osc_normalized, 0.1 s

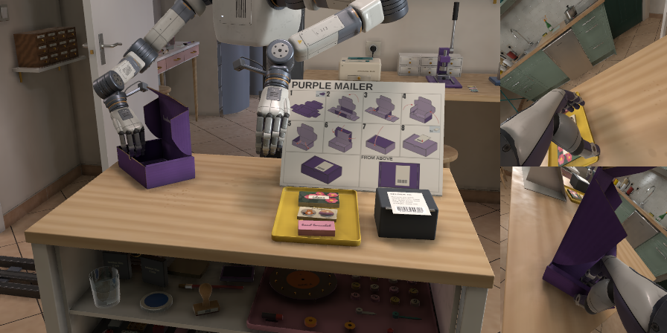R 546 10 39, -11 2 -99, 17 99 0, 7, tips 15 29 125, 21 51 126, 4 51 125, -12 51 122, -27 53 109. L 474 469 153, 6 -8 -99, -77 -63 0, 82, tips 15 2 125, 21 -96 125, 4 -95 125, -12 -96 122, -28 -97 106. Base. Camera 1350 1331 541, -65 -68 -34, -72 70 -1

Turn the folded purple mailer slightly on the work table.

[-0.001, -0.007, -0.001, 0.000, 0.000, 0.007, 1.00, 0.003, 0.038, -0.011, -0.002, -0.021, -0.009, 0.000, -0.014, -0.005, 0.000, 0.000, 0.000, 0.000, 0.000, 0.000, 0.000, 0.000, 0.000, 0.000, 0.000, 0.000, -0.70, 0.000, 0.000, 0.000, 0.000, 0.000, 0.000, 0.000, 0.000, 0.000, 0.000, 0.000, 0.000, 0.000, 0.000, 0.000, 0.000, 0.000, 0.000]
